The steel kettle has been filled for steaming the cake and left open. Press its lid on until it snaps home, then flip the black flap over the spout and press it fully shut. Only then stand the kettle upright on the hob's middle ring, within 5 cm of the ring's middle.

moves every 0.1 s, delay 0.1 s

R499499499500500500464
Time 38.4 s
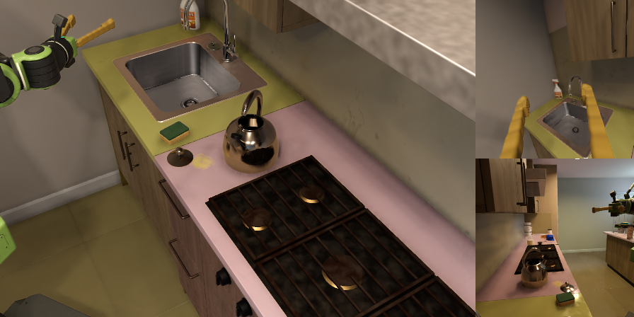C542 R402652559524507597597499476096e302554445

R500500498498499498500
R501501498496498494500
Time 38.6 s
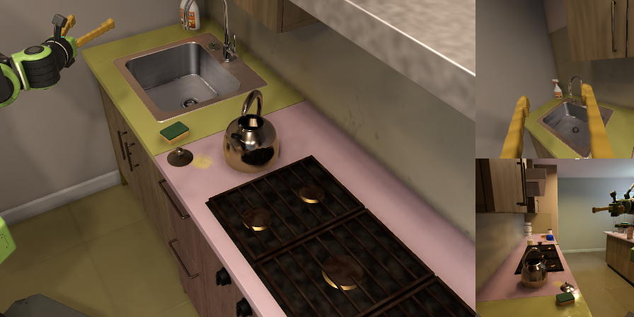C542 R401653560523507597597499477096e302554445

R502504498492495486500
R502507498486491478500
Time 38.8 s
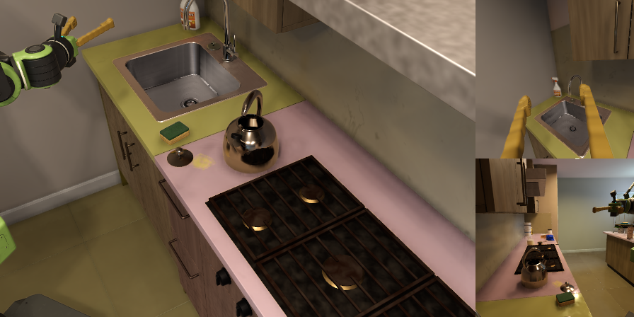C542 R402653559522509597597492479086e302554444

R504512498481487470500
R505515498477483464500
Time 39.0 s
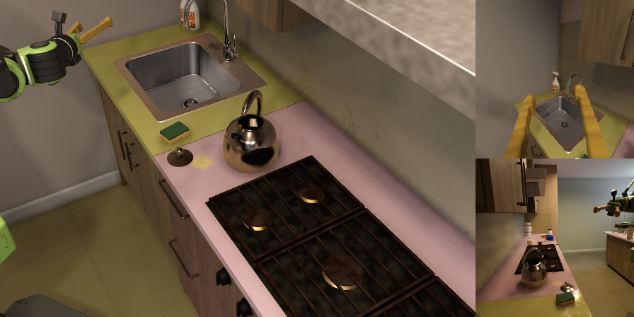C542 R402655559517517597595472488069e302554444

R507519498476480461500
R508523497476477460500
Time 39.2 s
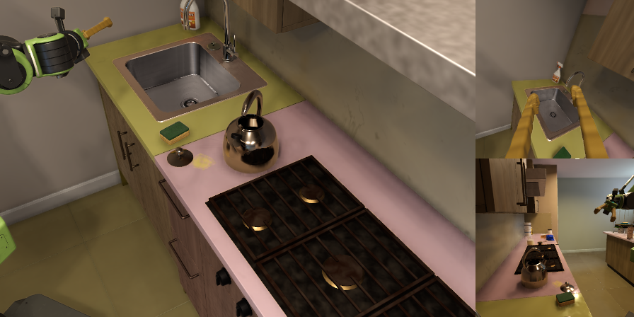C542 R404659559511530595584447507060e301554444

R509526496476475461500
R511529497476473462500
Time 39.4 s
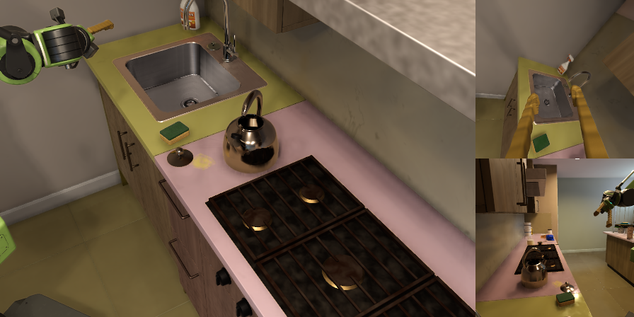C542 R405663559507540591569432525060e303554445

R512531497477472464500
R514534496477470465500
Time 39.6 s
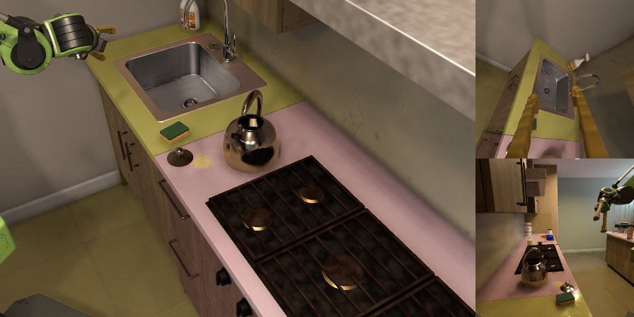C542 R407671559503558582533423554060e306554446

R515535496477468467500
R514534496477467468500
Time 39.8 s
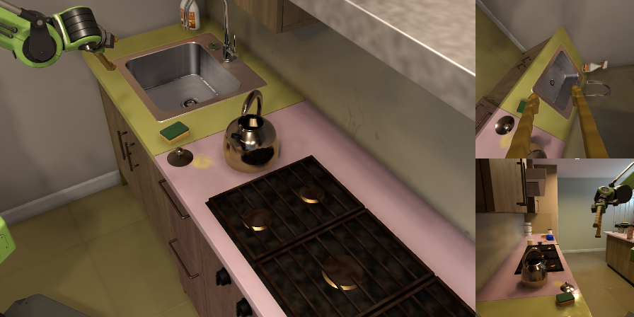C542 R411679558502570571500429570060e310554449

R514534496477467471500
R515534495476466472500
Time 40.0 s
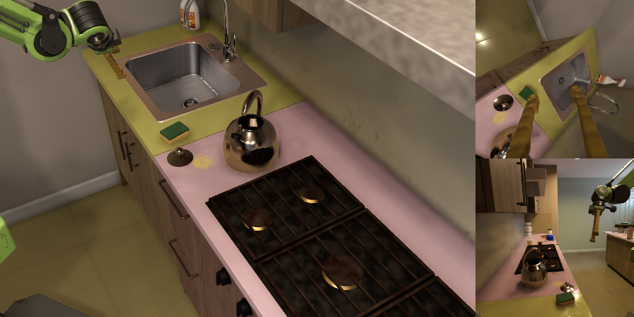C542 R414686558503581559467445577060e315554452

R516534495475465474500
R515533495475464476500
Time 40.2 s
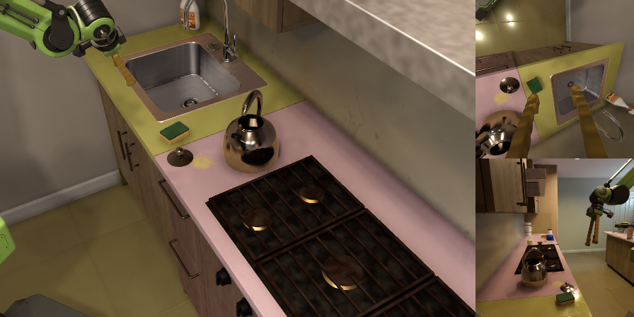C542 R417694557507589545439467573060e320555456

R515532496474464479500
R515532496473465481500
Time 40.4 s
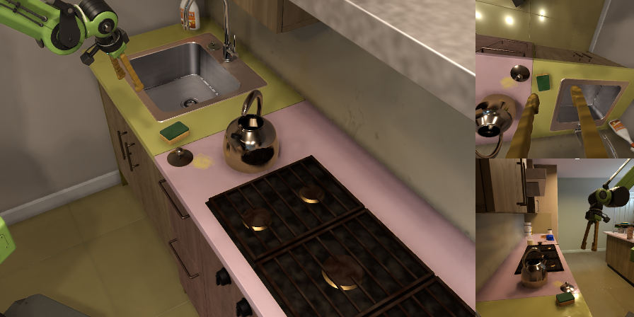C542 R420701556512594531418491557060e325556462

R516533496472465483500
R516532495471465484500
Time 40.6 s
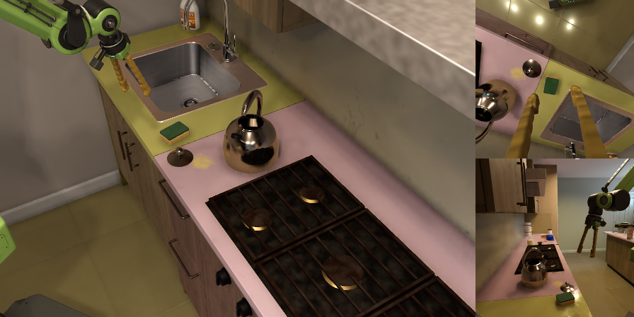C542 R423707556517597519409508540060e330558468

R516531496470466486500
R515531496468467488500
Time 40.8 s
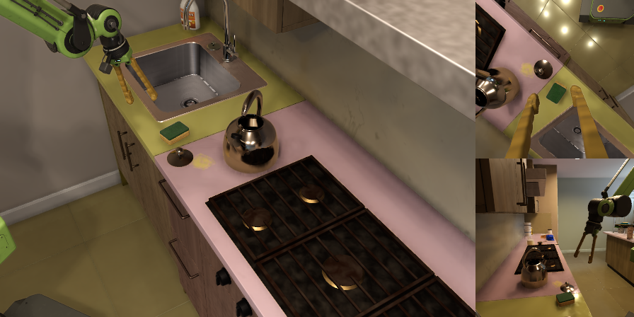C542 R427715555528596501404528505060e335561476

R516531496468469490500
R516531496468471492500
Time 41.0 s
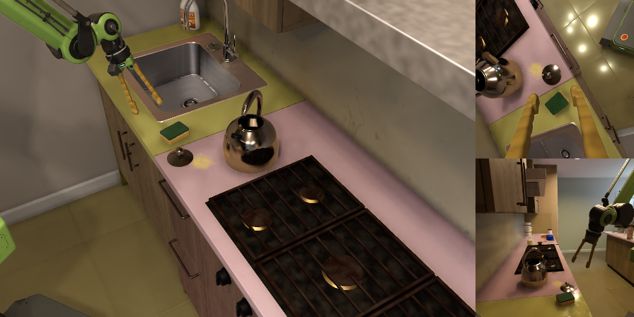C542 R430722555537592487409533475060e340566485

R515529497469475494500
R514527498472479495500
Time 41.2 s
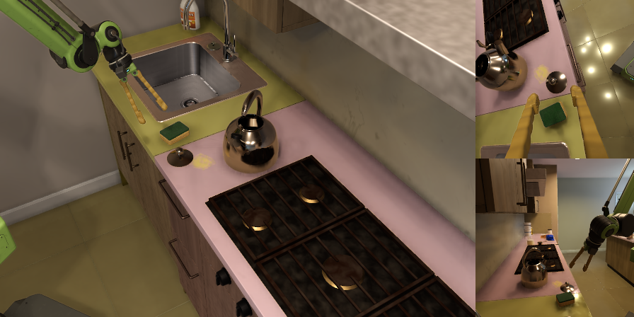C542 R434729554546585475419529450060e345571496

R512524497475483496500
R510520497478486498500
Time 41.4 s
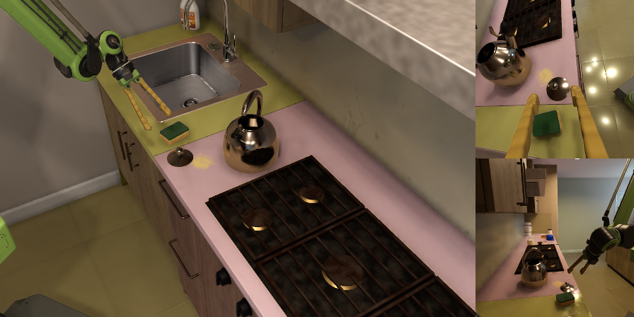C542 R437735554553577466428520434060e350578505

R508516498482489499500
R506513499486492499500
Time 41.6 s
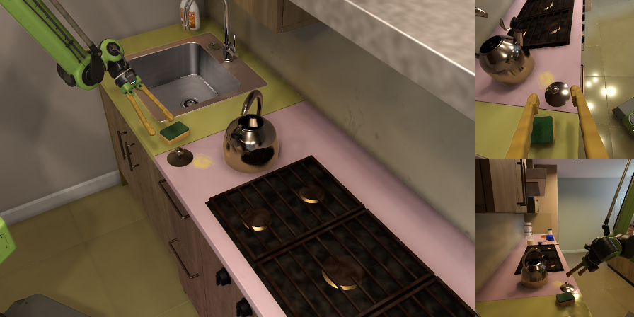C542 R439739554558571460435510424060e353585513

R504509498490495499500
R503505499494497499500
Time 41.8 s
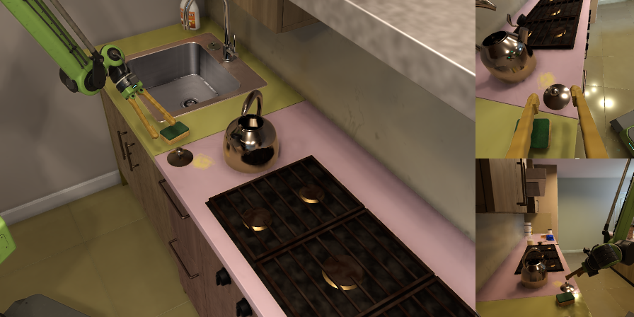C542 R440742553561566457440503420060e355590518

R502502499497498500500
hold
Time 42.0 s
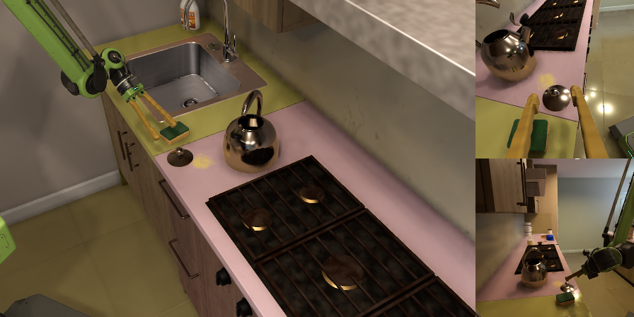C542 R441743553562564455441501419060e356592520

hold
hold
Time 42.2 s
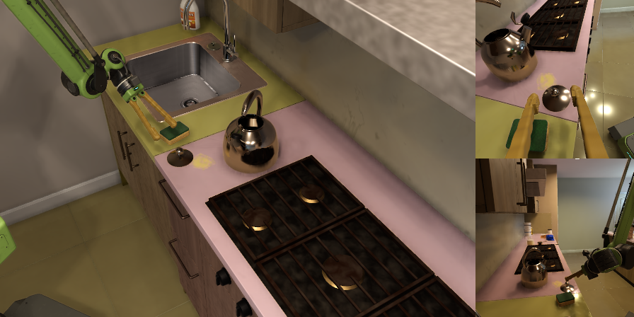C542 R441743553562564455442500419060e356593520

hold
hold
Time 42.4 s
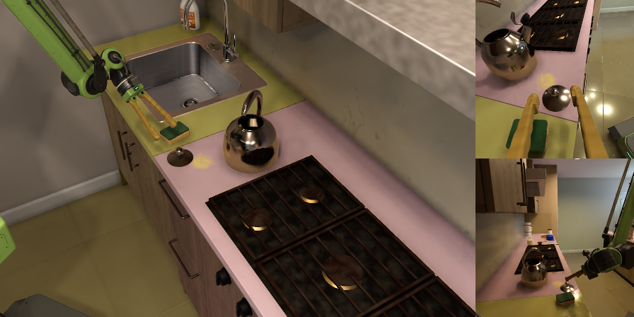C542 R441743553562564455441500419060e356592520

R500498499
hold
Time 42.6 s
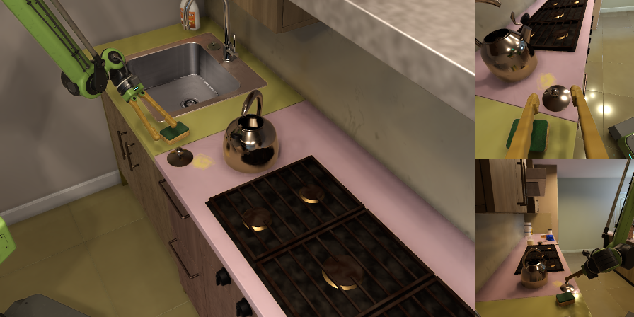C542 R441743553562565455441500419060e356592520

R499498499
hold
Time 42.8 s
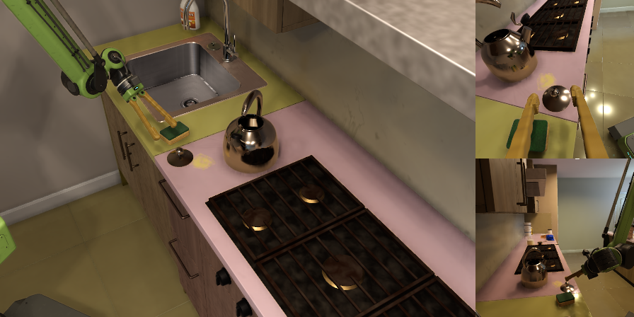C542 R441743553562565455441500419060e356592520

hold
R501500498500500500480
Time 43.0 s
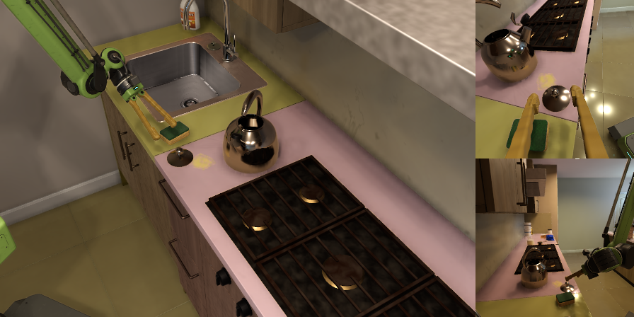C542 R441743553562565455441500419060e356592520

R504506497
R508514495
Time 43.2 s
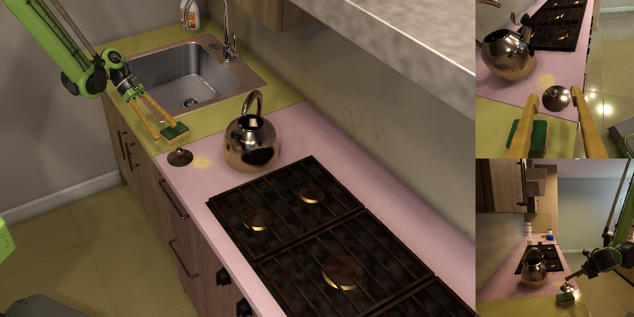C542 R441743553562565455441500419060e356592520

R513523493
R516529490
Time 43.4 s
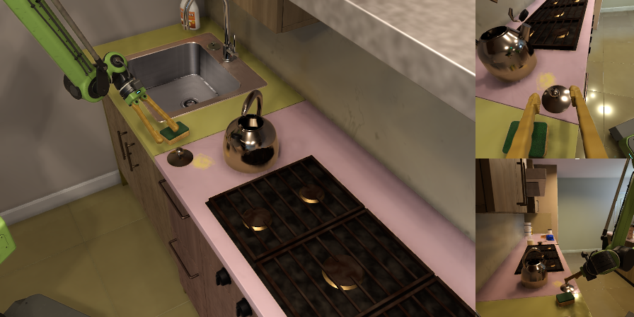C542 R443747552562564455441500419052e358594521

R517529490
R516525490
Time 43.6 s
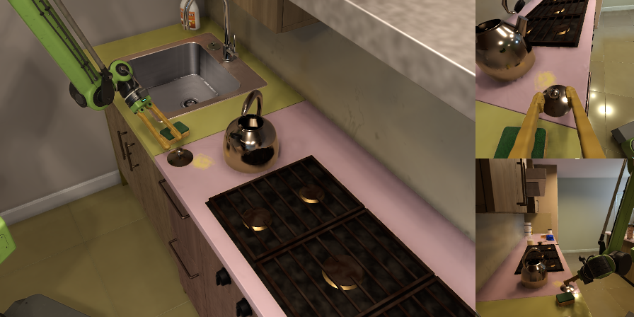C542 R447754550562564455441500419040e362599523

R513518491
R509512492
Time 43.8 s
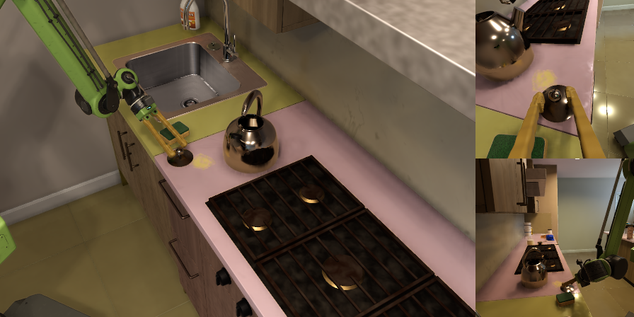C542 R450759548562564455441500419040e366604525

R504505495
R501501498
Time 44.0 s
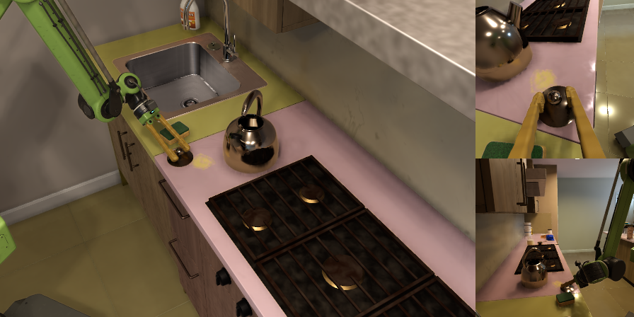C542 R451761547562564455441500419040e369606525

hold
R500499500500500500460
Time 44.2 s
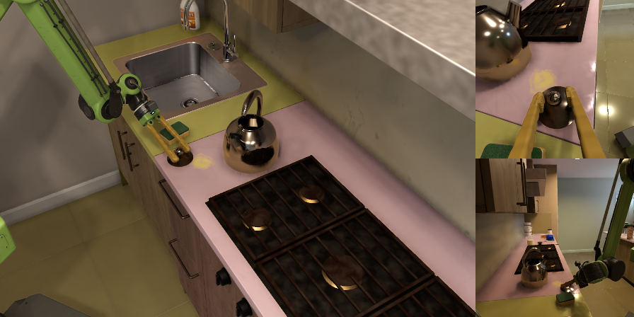C542 R452761547562564455441500419040e369607525

hold
hold
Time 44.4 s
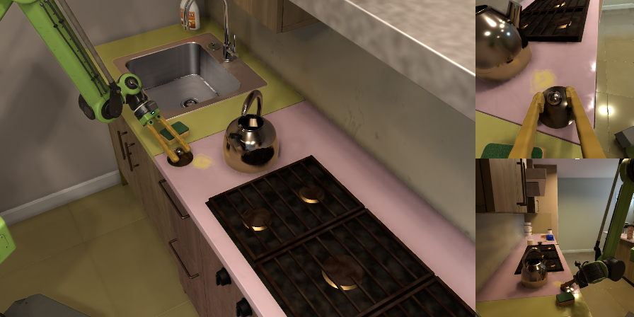C542 R452761547562564455441500419037e369607525

hold
hold
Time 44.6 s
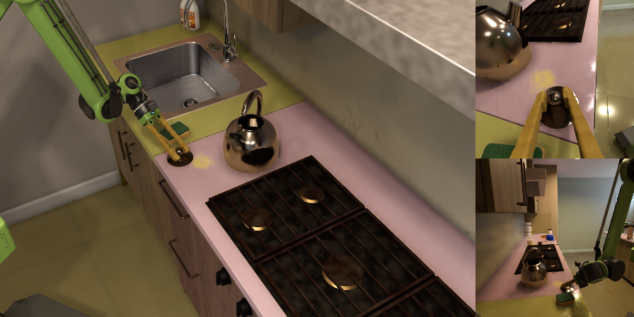C542 R452761547562564455441500419024e369607525

hold
hold
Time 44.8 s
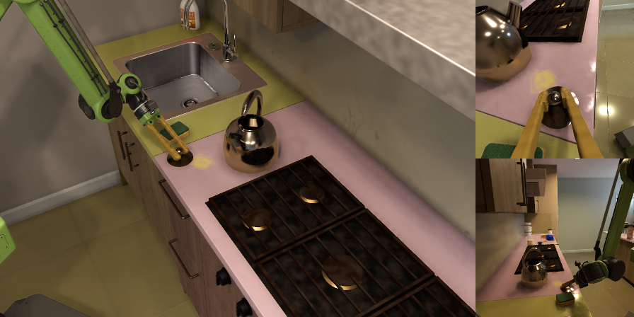C542 R452761547562564455441500419020e369607525

hold
hold
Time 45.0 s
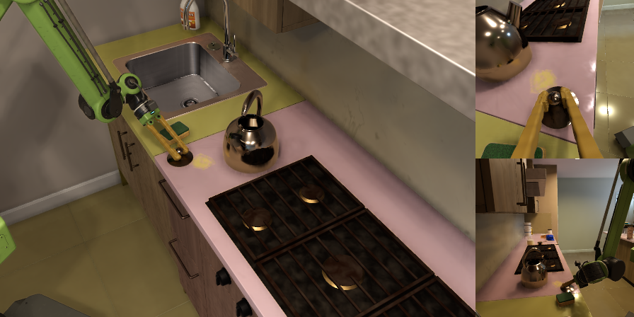C542 R452761547562564455441500419020e369607525

hold
R502490500
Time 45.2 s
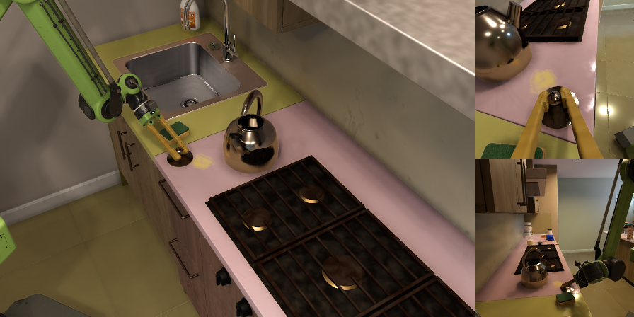C542 R452761547562564455441500419019e369607525

R505479502
R512467504500499500500
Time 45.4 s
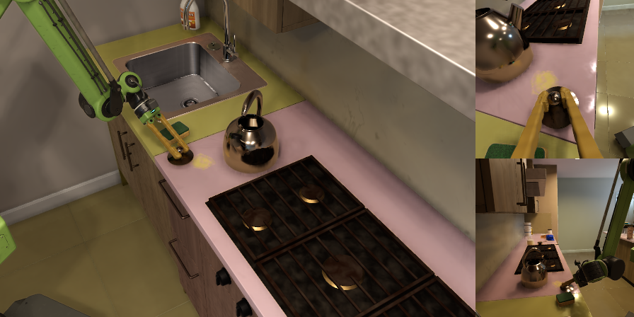C542 R453759547562565455441500419019e369606524

R520461507500497499500
R529460511500495499500
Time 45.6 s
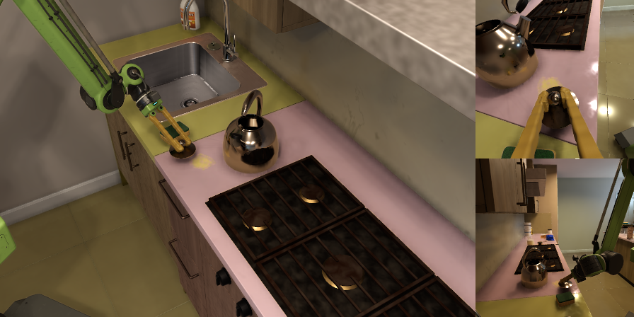C542 R454754548562565455442500419019e367601521

R535462514500494499500
R539464516500494499500
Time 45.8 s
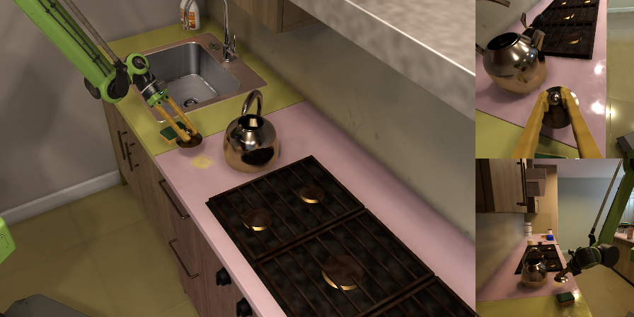C542 R462743551563565458445499417019e366596517

R540464516500493499500
R539465516500493499500
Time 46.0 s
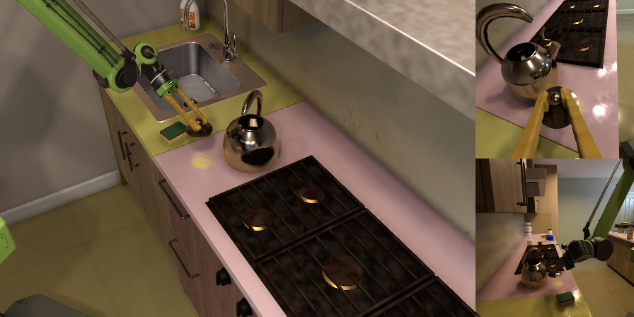C542 R470736555565565460448499415019e366594514

R536469514500493498500
R528476511501495498500
